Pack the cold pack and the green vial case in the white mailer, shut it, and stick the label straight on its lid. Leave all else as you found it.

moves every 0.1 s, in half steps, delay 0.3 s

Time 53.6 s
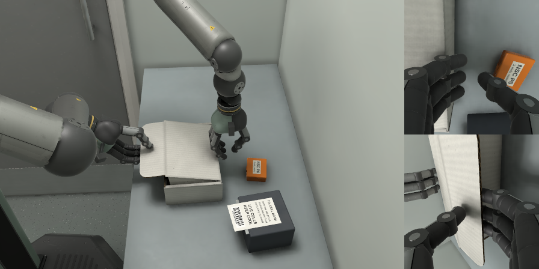C545 R457706446581559506441581495013t500484645i523515647m500515646r477515646e440629373 L517711452504600501600496509013t500517645i523486646m500486647r477485647e462596484

R486498498501498510500
R494498499501500506500
R496498500
hold
hold
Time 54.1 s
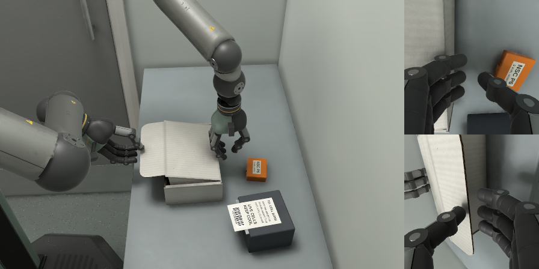C545 R452706445574566507434575494013t500484645i523515647m500515646r477515646e438632367 L517711452504600501600496509013t500517645i523486646m500486647r477485647e462596484

R498498498500498502500t500501500i500499500r500499500 L494498499
R498496498498498504500t500505500i500495500m500496500r500496500
R500496498498500504500r500495500 L494498499
R500498500500500504500t500501500i500499500m500501500r500499500 L492498499
R504498500501500504500t500505498i500497499m500498499r500497499
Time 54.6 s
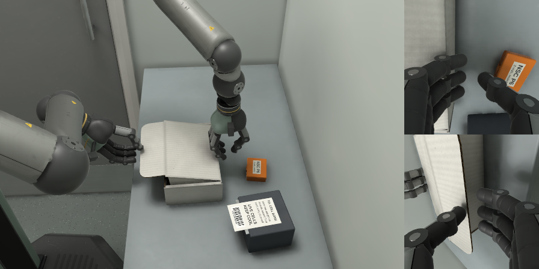C545 R451706445573568507432573493012t500485645i523513647m500514646r477514647e437632366 L516711452504600501600496509013t500517645i523486646m500486647r477485647e462596485

R504498500499500506500t500501500i500499500m500499500r500499500 L494498499
R506500501t500502499i500498500m500499500r500499500
R508500499500500502500t500505498i500497499m500498499r500498499
R510498499t500499500i500501500m500499500r500499500
R510498499500500498500t500499501i500501500
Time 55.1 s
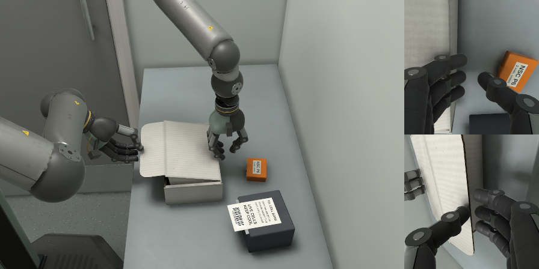C545 R453706445570571507429570493005t500489644i523510647m500511646r477510646e436634364 L515711452504600501600496509013t500517645i523486646m500486647r477485647e462596486

R512498501501500490500
R514498502502500480500
R518496500503500472500 L496498500m500499500
R524496501504500468500
R530494502502500468500t500499500m500499500
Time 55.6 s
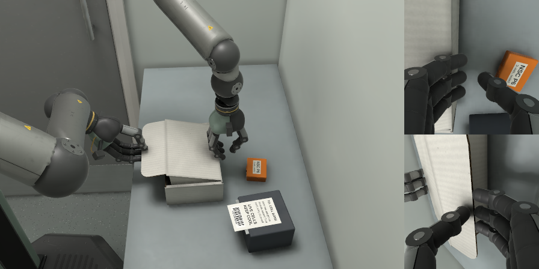C545 R456706445575566507434575493005t500489645i523511647m500511646r477510646e440630367 L516711452504600501600496509012t500517645i523486646m500487647r477486646e462596486

R534492500501502472500r500499500 Li500497501m500497501r500497501
R538492501502502484500i500498500m500498501 Lm500496501
R538496501m500497500r500498500 L492504499500500502500i500495502m500494501r500495502
R536504500499500506500t500498501i500497499 Li500494503m500493502r500494502
R530510500498500514500i500496499m500496499r500496499 Li500493503m500493502r500493502
